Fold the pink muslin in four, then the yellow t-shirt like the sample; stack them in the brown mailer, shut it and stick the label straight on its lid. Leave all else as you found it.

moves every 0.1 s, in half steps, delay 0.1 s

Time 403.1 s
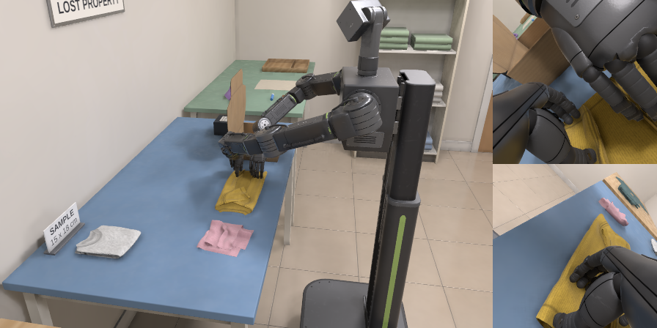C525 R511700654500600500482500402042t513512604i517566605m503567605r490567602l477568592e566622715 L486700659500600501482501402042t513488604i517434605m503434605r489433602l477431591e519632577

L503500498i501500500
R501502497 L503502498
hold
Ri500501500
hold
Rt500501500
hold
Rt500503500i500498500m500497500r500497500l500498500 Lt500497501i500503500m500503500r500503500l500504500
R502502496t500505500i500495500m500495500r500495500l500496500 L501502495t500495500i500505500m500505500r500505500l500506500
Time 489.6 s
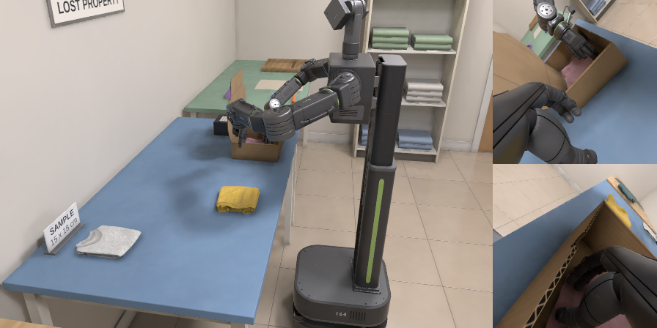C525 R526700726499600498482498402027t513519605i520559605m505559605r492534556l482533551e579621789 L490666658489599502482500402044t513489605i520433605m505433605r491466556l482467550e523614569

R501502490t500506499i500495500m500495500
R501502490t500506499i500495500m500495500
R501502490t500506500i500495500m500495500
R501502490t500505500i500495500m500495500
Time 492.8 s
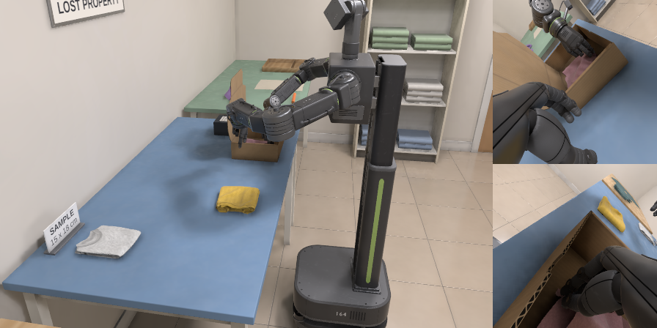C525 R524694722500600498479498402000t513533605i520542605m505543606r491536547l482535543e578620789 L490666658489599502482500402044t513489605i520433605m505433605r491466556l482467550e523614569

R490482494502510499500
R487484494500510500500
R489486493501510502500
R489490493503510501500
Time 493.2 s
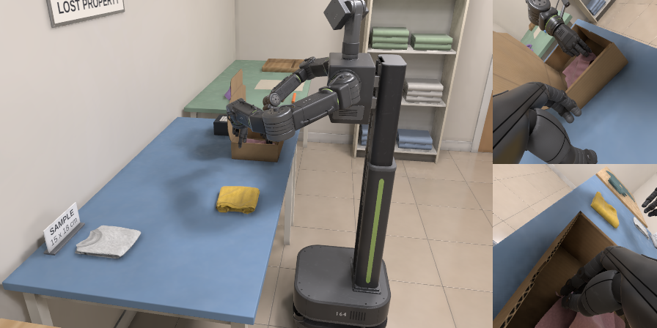C525 R523691722500600499474499404000t513533605i520542605m505543606r491536547l482535543e578618790 L490666658489599502482500402044t513489605i520433605m505433605r491466556l482467550e523614569

R489494493502510499500
R489496493500510500500
R489500493500510500500
R491502493501510502500
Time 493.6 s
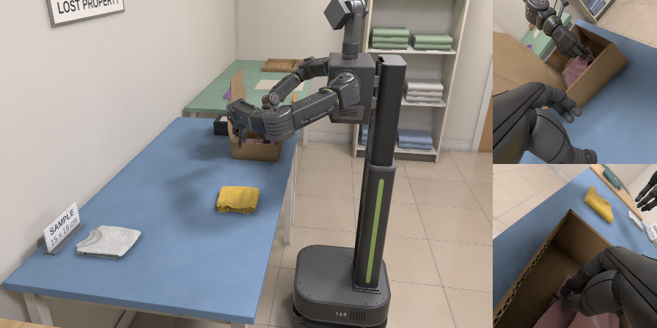C525 R520690721501600499468500405000t513533605i520542605m505543606r491536547l482535543e576618789 L490666658489599502482500402044t513489605i520433605m505433605r491466556l482467550e523614569

R491506493501510502500
R490508492500510500500
R490510492500510500500
R491510493500508500500
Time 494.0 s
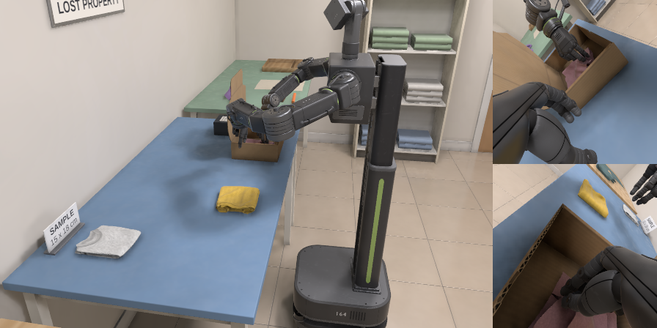C525 R518691719500600499462500407000t513533605i520542605m505543606r491536547l482535543e575619788 L490666658489599502482500402044t513489605i520433605m505433605r491466556l482467550e523614569

R495510496500506500500
R497508495500506500500
R500506496
hold
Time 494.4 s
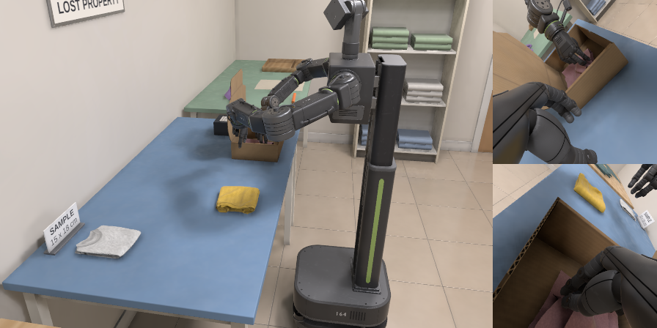C525 R517693719501600499458500409000t513533605i520542605m505543606r491536547l482535543e574620788 L490666658489599502482500402044t513489605i520433605m505433605r491466556l482467550e523614569

hold
hold
R502502499
R504506500499498503500
R507510500499494503500
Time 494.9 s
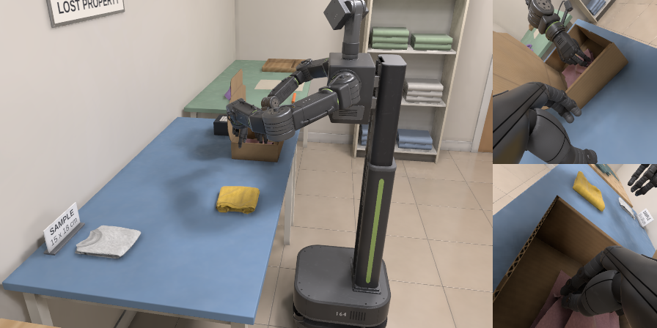C525 R517694718501600499457500410000t513533605i520542605m505543606r491536547l482535543e574621787 L490666658489599502482500402044t513489605i520433605m505433605r491466556l482467550e523614569

R509512499
R509514499500494500500
R509514499498492501500
R510514501498492501500
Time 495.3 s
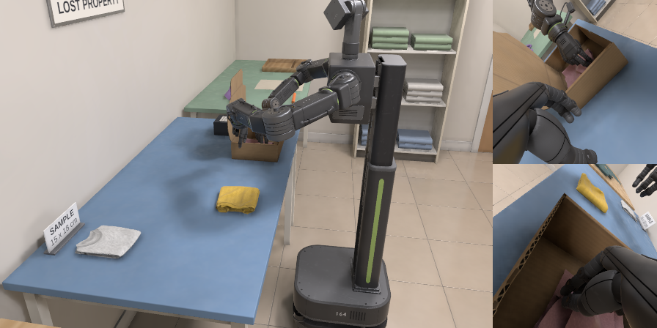C525 R518696718500600499460499408000t513533605i520542605m505543606r491536547l482535543e574622787 L490666658489599502482500402044t513489605i520433605m505433605r491466556l482467550e523614569

R510514501498494501500
R510514501500494500500e493500497
R507512500
R504506500501496502500
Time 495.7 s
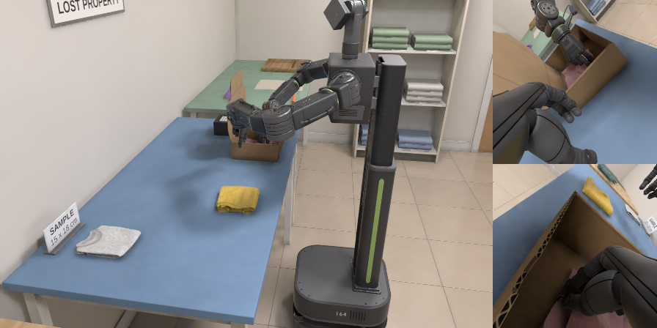C525 R519699719499600498464498407000t513533605i520542605m505543606r491536547l482535543e574622787 L490666658489599502482500402044t513489605i520433605m505433605r491466556l482467550e523614569

hold
hold
hold
hold
hold
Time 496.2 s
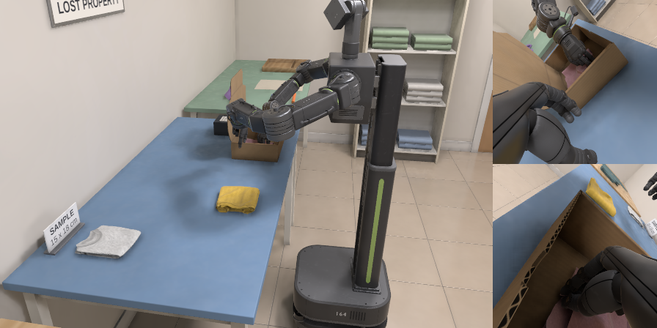C525 R519700719499600498465498406000t513533605i520542605m505543606r491536547l482535543e574622787 L490666658489599502482500402044t513489605i520433605m505433605r491466556l482467550e523614569

hold
hold
R502500499
hold
R502502499
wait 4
R501500497t501510496i499499499m500499498r500500501l500500501
R500500496t500494499i501512501m501511500r500499505l501498503
R500500493t500483500i501520501m501519500r500497506l501498506
R499500491t500480500i501519499m500519500r500499506
R499498491t500487500i499511499m500514500
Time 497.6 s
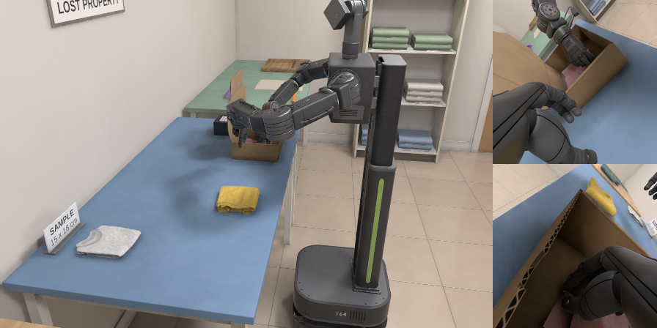C525 R519700718499600498465498406011t513528604i521552606m505552605r492534551l482533546e573622787 L490666658489599502482500402044t513489605i520433605m505433605r491466556l482467550e523614569

R499498491t500494500m500509500r500500502
R498498492t500499500m500503500l500500501
R499500491m500499500r500500501
R499500494m500497500
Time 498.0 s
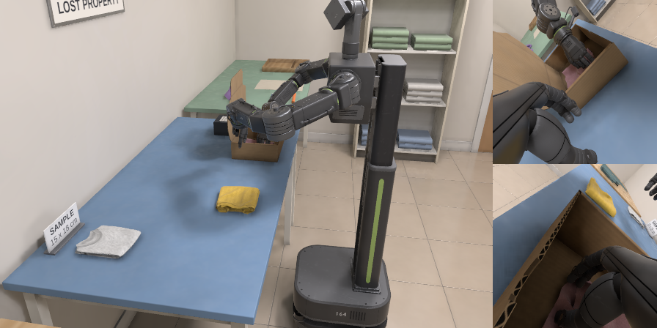C525 R519700717499600498466498406037t513515605i520563605m505567605r492534555l482533549e572623786 L490666658489599502482500402044t513489605i520433605m505433605r491466556l482467550e523614569

R500500493
R500500493
R499502491
hold
